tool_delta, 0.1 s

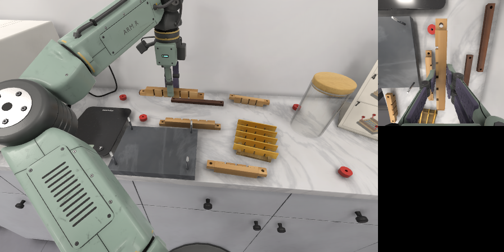R -56 294 492, 0 100 1, 11 -1 99, 19. Base. Head 9 43. Camera 413, 0 68 73, 100 0 0

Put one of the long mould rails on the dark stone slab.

R512443495501500498481 B500500500
